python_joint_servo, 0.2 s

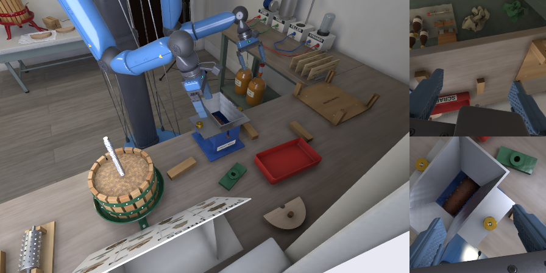R joints -24 14 105 5 -99 167, 523 3 234, 27 22 -94, 63 -78 0, 94. L joints 45 -10 120 18 -86 110, 394 435 189, 51 8 -86, 38 87 30, 94. Torso joints 802. Base. Camera 964 -403 718, -50 46 -74, 66 75 2
right.servo_j([-0.420, 0.244, 1.828, 0.092, -1.731, 2.915])
right.gripper.move(0.094)
left.servo_j([0.791, -0.166, 2.101, 0.313, -1.494, 1.912])
left.gripper.move(0.094)
torso.move(0.802)
base.move(0.000, 0.000, 0.000)

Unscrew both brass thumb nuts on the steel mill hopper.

right.servo_j([-0.419, 0.197, 1.885, 0.055, -1.701, 2.912])
right.gripper.move(0.054)
left.servo_j([0.764, -0.174, 2.112, 0.301, -1.485, 1.793])
left.gripper.move(0.091)
